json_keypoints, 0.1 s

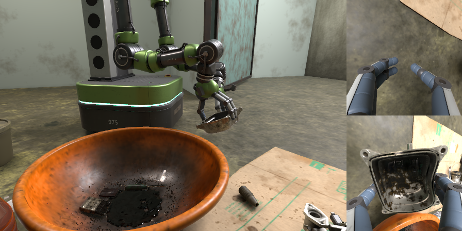R 468 -302 157, 42 -10 -90, 81 -41 42, 99, tips 0 -58 146, 12 57 147, -12 59 147. L 481 -91 106, 28 -32 -91, -30 -92 23, 26, tips 0 22 146, 12 -21 146, -12 -21 146. Camera 502 -1035 388, -25 92 -29, 96 26 -1
{"right": {"points": [417.5, -290.0, 265.5, 419.8, -277.8, 132.0, 516.5, -326.2, 182.7], "thumb": [0.0, -58.4, 145.8], "index": [11.5, 57.0, 146.7], "middle": [-11.5, 59.4, 146.6]}, "left": {"points": [447.1, -52.5, 214.3, 473.7, -112.2, 111.1, 487.8, -69.4, 100.3], "thumb": [0.0, 22.4, 145.5], "index": [11.5, -21.0, 146.2], "middle": [-11.5, -21.0, 146.2]}}

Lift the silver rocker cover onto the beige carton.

{"right": {"points": [450.9, -268.5, 222.3, 436.5, -255.2, 93.0, 529.8, -292.4, 120.7], "thumb": [0.0, -41.5, 146.8], "index": [11.5, 42.9, 147.8], "middle": [-11.5, 42.8, 148.3]}, "left": {"points": [447.1, -52.5, 214.3, 473.6, -112.5, 111.1, 487.8, -69.2, 100.2], "thumb": [0.0, 22.7, 145.6], "index": [11.5, -21.4, 146.3], "middle": [-11.5, -21.4, 146.3]}}
